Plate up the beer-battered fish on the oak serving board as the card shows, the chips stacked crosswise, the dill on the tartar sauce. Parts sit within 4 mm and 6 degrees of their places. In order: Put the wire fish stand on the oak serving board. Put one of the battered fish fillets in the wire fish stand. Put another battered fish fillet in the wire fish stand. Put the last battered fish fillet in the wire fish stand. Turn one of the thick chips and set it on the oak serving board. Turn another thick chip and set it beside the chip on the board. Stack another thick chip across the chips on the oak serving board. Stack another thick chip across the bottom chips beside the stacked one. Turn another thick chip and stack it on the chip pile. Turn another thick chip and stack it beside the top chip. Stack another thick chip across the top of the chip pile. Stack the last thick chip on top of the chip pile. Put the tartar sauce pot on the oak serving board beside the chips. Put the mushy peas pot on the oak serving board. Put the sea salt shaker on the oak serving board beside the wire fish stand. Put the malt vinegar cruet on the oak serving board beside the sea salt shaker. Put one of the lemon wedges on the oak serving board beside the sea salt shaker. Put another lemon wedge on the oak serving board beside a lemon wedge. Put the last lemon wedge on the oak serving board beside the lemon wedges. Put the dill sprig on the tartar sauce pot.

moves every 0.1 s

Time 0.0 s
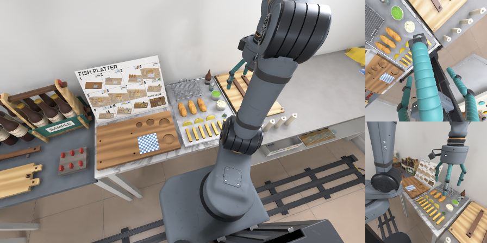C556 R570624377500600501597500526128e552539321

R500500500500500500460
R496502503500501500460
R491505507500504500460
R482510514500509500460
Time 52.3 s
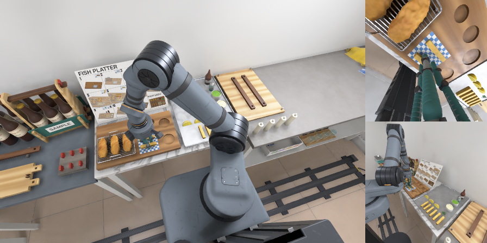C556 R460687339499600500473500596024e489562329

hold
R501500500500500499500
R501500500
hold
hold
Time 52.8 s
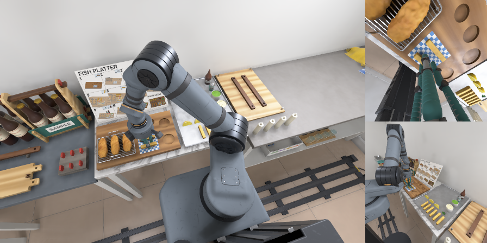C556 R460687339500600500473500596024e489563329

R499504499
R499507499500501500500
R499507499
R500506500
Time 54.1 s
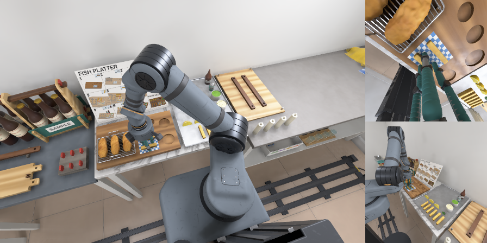C556 R460690339500600500474500597035e487565329

R501491501
R504482502500501500500
R518482506500508500500
R534488510500516500500e532487504
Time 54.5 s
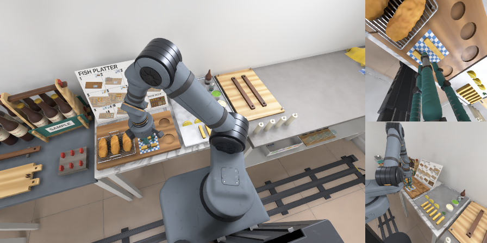C556 R464685340500600500479500598034e492560329

R541493513500523500500
R543497514500527500500
R541499513500528500500
R540499513500528500500
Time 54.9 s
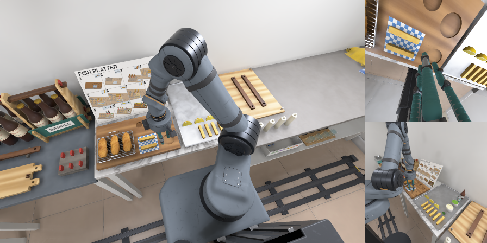C556 R482683346499600500517500598035e506557332

R540499513500529499500
R541499513500529499500
R540499513500528500500
R540499513500528500500
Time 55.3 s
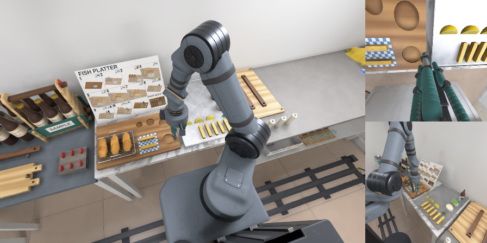C556 R497682351500600500553500585034e519555336

R540498513500529499500
R540498514500529499500
R542500514500528499500
R544501514500527500500
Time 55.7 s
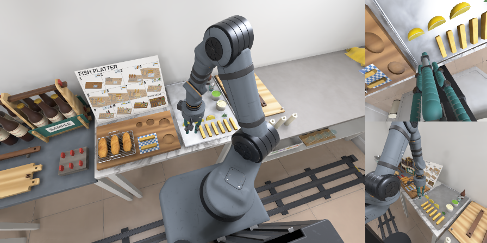C556 R518682357500600500587500549034e532553339

R540506512500522500500
R531511510500515499500
R517513507501507499500
R506512503
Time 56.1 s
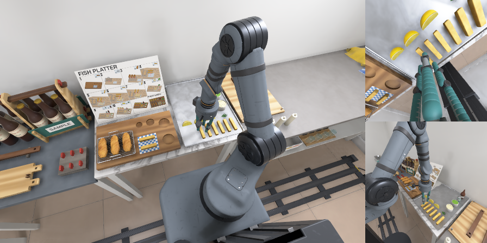C556 R531686362500600500597500526035e540556344

R501507500
hold
R500500499500500500500
hold
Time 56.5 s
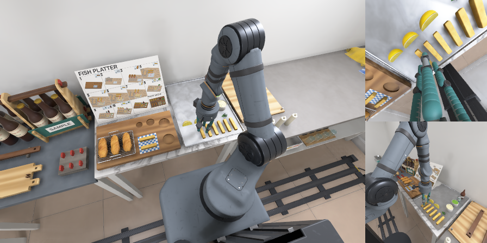C556 R532688362500600500596500526035e540558345

hold
R500508500
R500516500
R500517501
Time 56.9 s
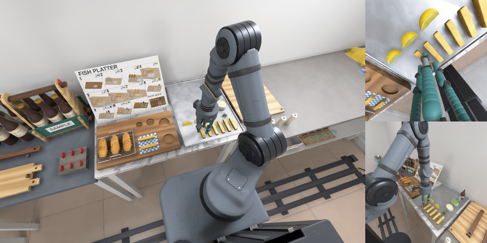C556 R532691362500600500596500526035e539560348

R500513501
R500507500
hold
hold
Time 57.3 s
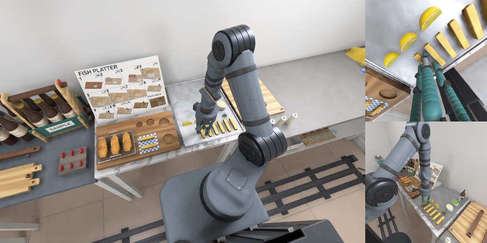C556 R532695362500600500596500526034e538563350

R500500500500500500486
hold
hold
hold
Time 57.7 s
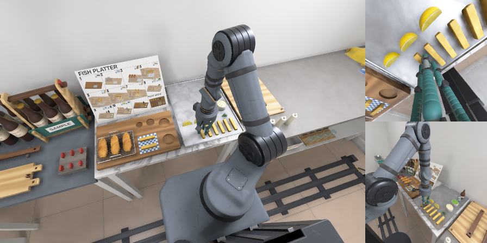C556 R532695362500600500596500526025e538563350

hold
R500498500
R497491499500500500495
R491485497e500488485
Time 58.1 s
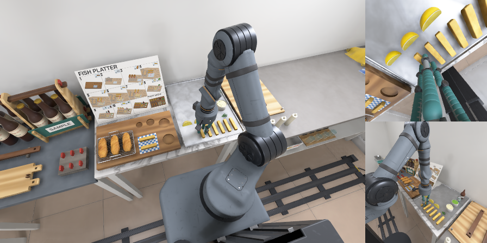C556 R531692361500600500596500526024e538562349

R474484493e486488484
R456486489e470491486
R444490486e461493485
R439492485e459497485
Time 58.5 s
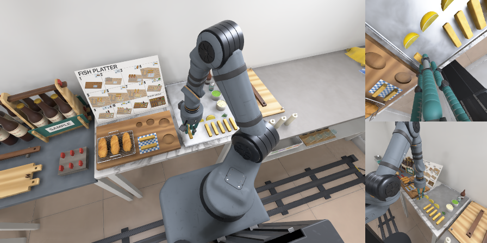C556 R511686356500600500596499526024e527557342

R440492484e460499486
R440492484500500500500e462500485
R439493484
R438493485
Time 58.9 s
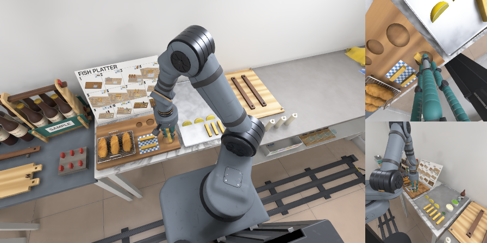C556 R484683350501600500596499526024e509557335

R439493485
R441493485
R447495487
R456499489
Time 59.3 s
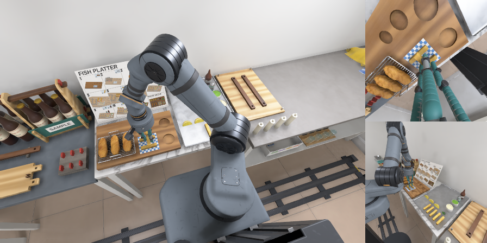C556 R459681344501600500596499526024e493560330

R474505494
R490509498
R499507500
hold
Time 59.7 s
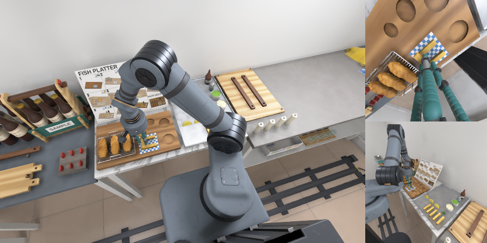C556 R454684342501600500596499526024e487563329

hold
hold
hold
R500504500
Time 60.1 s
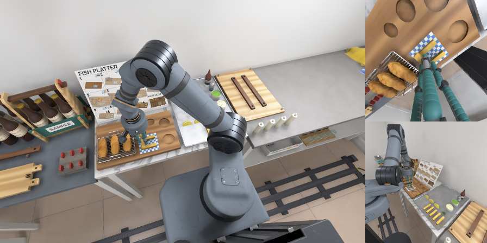C556 R454684343500600500596500526024e488563330

R499508499
R498508499
R499506500
R500503500
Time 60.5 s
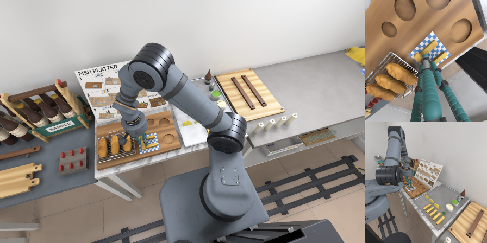C556 R454686342500600500596500526024e486565330

hold
R501502500500500500500
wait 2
R500500500500500500500
hold
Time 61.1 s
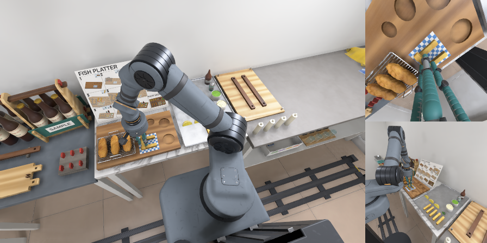C556 R454686342500600500596500526024e486564330

hold
hold
R500500500500500500510
hold
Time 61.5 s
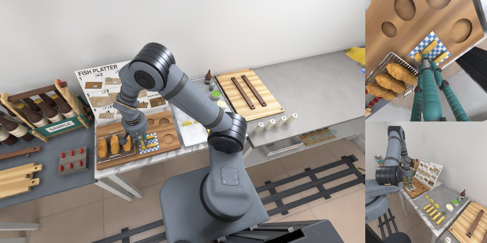C556 R454686342500600500596500526028e486564330

hold
hold
hold
hold
R501492500
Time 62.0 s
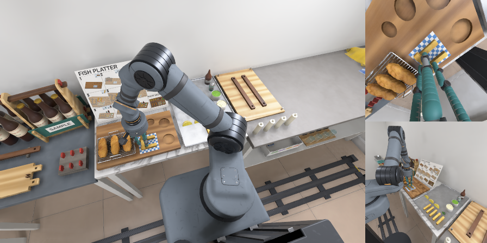C556 R454686342500600500596500526035e486564330

R506484501
R523484506
R542489511
R555494514
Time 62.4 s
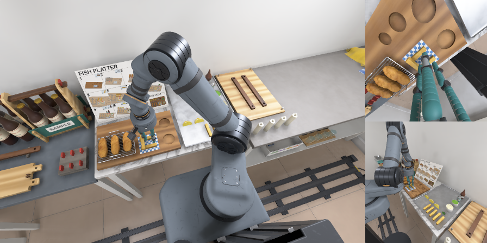C556 R464680345500600500596500526035e496558331

R560498515
R560500515
R560500515
R560500516
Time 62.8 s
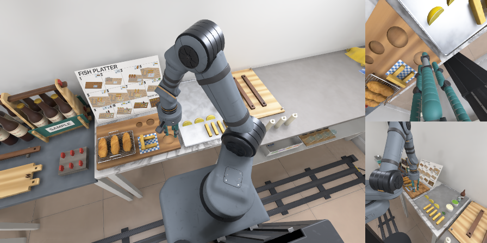C556 R494680352499600500596501527035e514554334

R561500516
R561500515
R560500515
R559500516
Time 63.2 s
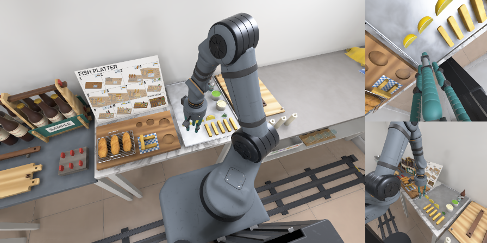C556 R520680359499600500596501526035e532552338

R559503515
R550510513
R539517510
R521517506
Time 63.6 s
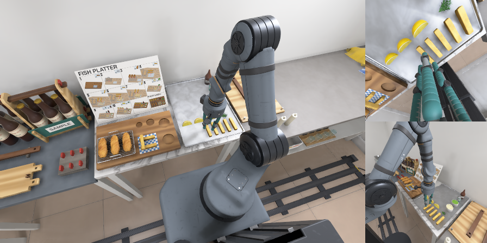C556 R541685364499600500597501526035e547555343

R506514502
R500507501
hold
hold
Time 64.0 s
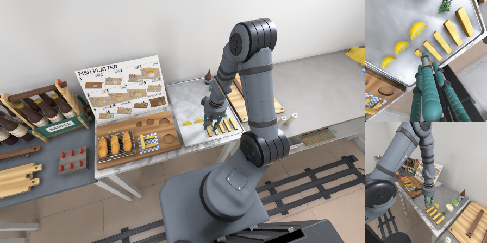C556 R541688364500600500596500526034e547558346

hold
hold
R499509501e499507503
R500517501
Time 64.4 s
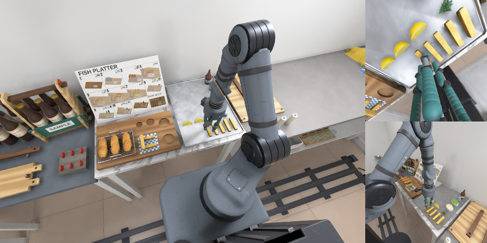C556 R541690364500600500596500526035e547559347

R501517500
R500513500
R500507500500500500500
R500502500
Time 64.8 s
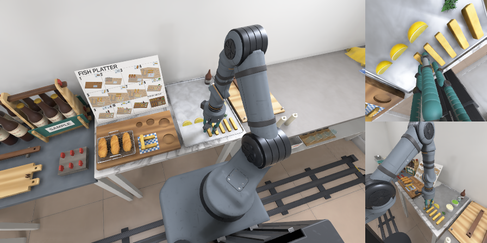C556 R542695364500600500596500526034e546563351

hold
hold
R500500500500500500486
hold
hold
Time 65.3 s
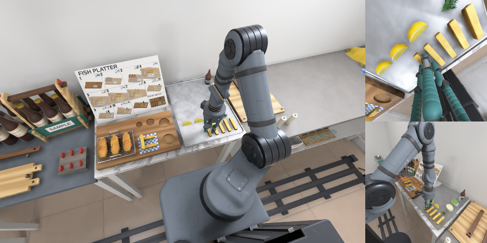C556 R541695364500600500596500526028e546564351

hold
hold
R499498500
R497491500500500500495
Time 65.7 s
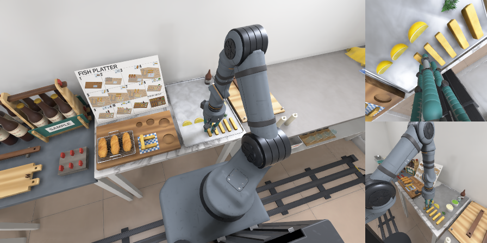C556 R541694364500600500597500526025e546563350

R491485498
R475484493
R457486488
R445490486
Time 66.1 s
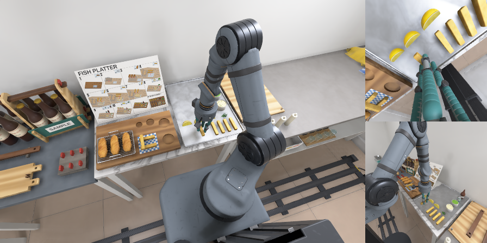C556 R527687361500600500597500526024e538558345

R441492485
R441492485
R441492484
R440493484
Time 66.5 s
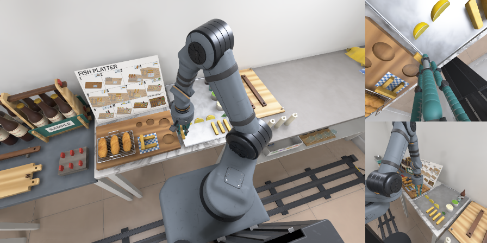C556 R501684354501600500597499526024e520556339

R439493484
R440493484
R442493485
R448495487
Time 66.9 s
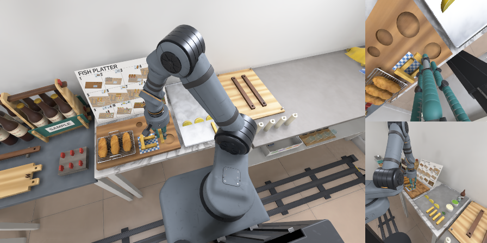C556 R475681348501600500596499526024e503556333

R457499489e476508492
R475506494
R492509498
R499507500
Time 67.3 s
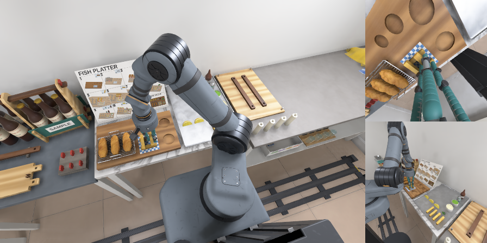C556 R465683345500600500596500526024e495560332

hold
hold
hold
hold
R501503501
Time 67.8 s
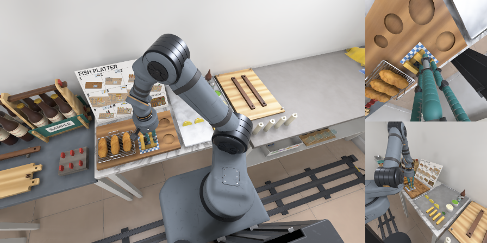C556 R465684345500600500596500526024e495560332

R501506502
R501507502
R500505501
R500503500
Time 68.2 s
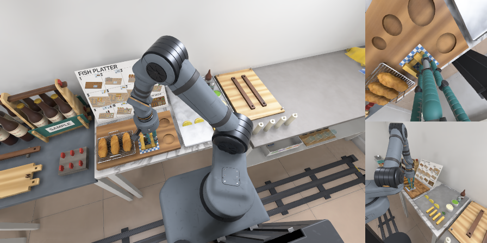C556 R466686346500600499597500526024e494562333

hold
hold
hold
R500500500500500500510
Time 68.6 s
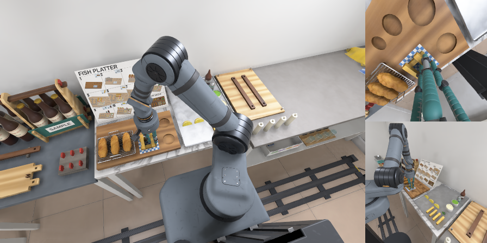C556 R466687346500600500596500526025e494562333

hold
hold
hold
hold
hold
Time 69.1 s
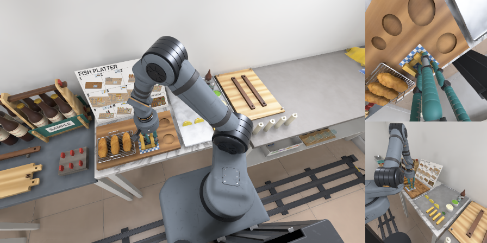C556 R466687346500600500596500526035e494562333

R501491500
R505483501
R522483505
R541488510
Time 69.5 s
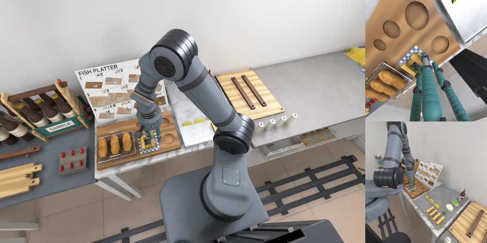C556 R473680347500600500596500526034e500558332

R553494514
R558498515
R559500515
R559500515
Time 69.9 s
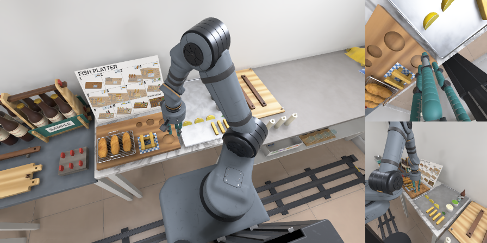C556 R498679354499600500596501526034e517553335

R560500515
R560500516
R559500515
R559500515
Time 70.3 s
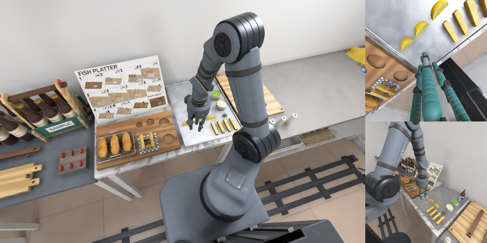C556 R524679360499600500596501526035e535552339

R559501515
R557504515
R548511513
R536517510
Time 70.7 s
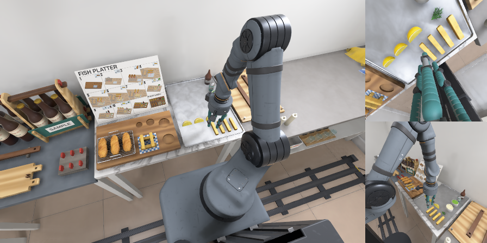C556 R547683366499600500597501526035e552554343

R520518506e512514511
R506514503
R500507500
hold
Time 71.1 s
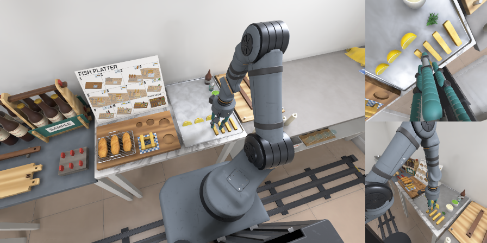C556 R551688367500600500596500526035e555559346

hold
hold
hold
R499509501
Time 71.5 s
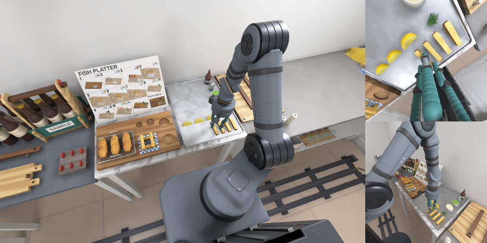C556 R551688367500600500596500526035e555559346

R499517501
R500517501
R500513501
R500507500
